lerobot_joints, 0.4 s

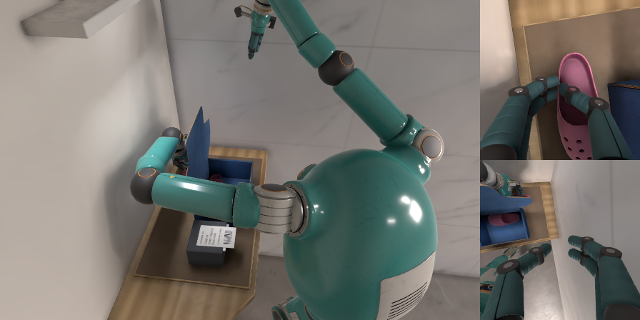R joints 150 -4 110 24 -91 -109 51, 538 31 497, 33 4 -94, 75 -61 24, 25, tips 0 -22 145, 12 21 146, -12 21 146. L joints 78 71 -72 87 -87 56 -103, 586 293 45, 31 -24 -92, -69 -72 -5, 0, tips 0 5 144, 12 -8 146, -12 -8 146. Torso joints 468. Base. Camera -372 525 901, 68 -33 -65, -44 -90 0
{"right_j1.pos": 150.2, "right_j2.pos": -4.0, "right_j3.pos": 109.8, "right_j4.pos": 24.3, "right_j5.pos": -91.4, "right_j6.pos": -109.1, "right_j7.pos": 51.0, "right_grip.pos": 20, "right_thumb_x.pos": 0.0, "right_thumb_y.pos": -21.9, "right_thumb_z.pos": 145.0, "right_index_x.pos": 11.5, "right_index_y.pos": 20.5, "right_index_z.pos": 146.5, "right_middle_x.pos": -11.5, "right_middle_y.pos": 20.5, "right_middle_z.pos": 146.5, "left_j1.pos": 77.6, "left_j2.pos": 71.5, "left_j3.pos": -71.6, "left_j4.pos": 87.3, "left_j5.pos": -87.1, "left_j6.pos": 55.5, "left_j7.pos": -102.6, "left_grip.pos": 0, "left_thumb_x.pos": 0.0, "left_thumb_y.pos": 5.2, "left_thumb_z.pos": 144.3, "left_index_x.pos": 11.5, "left_index_y.pos": -8.4, "left_index_z.pos": 145.7, "left_middle_x.pos": -11.5, "left_middle_y.pos": -8.3, "left_middle_z.pos": 145.9, "t1.pos": 468.2, "forward.pos": 0.0, "left.pos": 0.0, "turn_left.pos": 0.0}

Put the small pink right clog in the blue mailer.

{"right_j1.pos": 150.2, "right_j2.pos": -4.1, "right_j3.pos": 109.8, "right_j4.pos": 24.5, "right_j5.pos": -91.4, "right_j6.pos": -109.1, "right_j7.pos": 50.9, "right_grip.pos": 20, "right_thumb_x.pos": 0.0, "right_thumb_y.pos": -22.7, "right_thumb_z.pos": 145.0, "right_index_x.pos": 11.5, "right_index_y.pos": 21.5, "right_index_z.pos": 146.2, "right_middle_x.pos": -11.5, "right_middle_y.pos": 21.5, "right_middle_z.pos": 146.2, "left_j1.pos": 78.3, "left_j2.pos": 72.0, "left_j3.pos": -71.3, "left_j4.pos": 87.6, "left_j5.pos": -86.6, "left_j6.pos": 56.4, "left_j7.pos": -102.5, "left_grip.pos": 0, "left_thumb_x.pos": 0.0, "left_thumb_y.pos": -21.8, "left_thumb_z.pos": 126.3, "left_index_x.pos": 11.5, "left_index_y.pos": 13.5, "left_index_z.pos": 134.4, "left_middle_x.pos": -11.5, "left_middle_y.pos": 13.2, "left_middle_z.pos": 134.7, "t1.pos": 468.2, "forward.pos": 0.1, "left.pos": 0.0, "turn_left.pos": 0.0}
